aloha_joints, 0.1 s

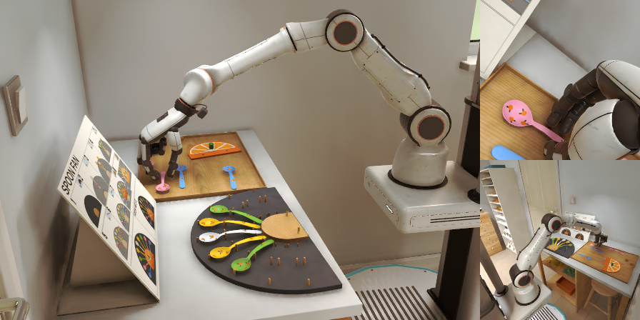R joints 10 38 78 8 34 -35, 818 -81 32, 0 -1 -100, 100 7 0, 19, tips 21 46 177, 34 87 178, 9 87 178, -14 57 94, -31 56 85. Torso joints 387. Base. Camera 732 1252 627, -10 -91 -39, -99 12 -2
[0.176, 0.655, 1.356, 0.145, 0.597, -0.618, 0.14, 0.021, 0.046, 0.177, 0.034, 0.087, 0.178, 0.009, 0.087, 0.178, -0.014, 0.057, 0.094, -0.031, 0.056, 0.085, 0.387, 0.000, 0.000, 0.000]

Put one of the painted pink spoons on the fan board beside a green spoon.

[0.177, 0.661, 1.363, 0.155, 0.584, -0.623, 0.14, 0.021, 0.046, 0.177, 0.034, 0.087, 0.178, 0.009, 0.087, 0.178, -0.014, 0.057, 0.094, -0.031, 0.056, 0.084, 0.387, 0.000, 0.000, 0.000]
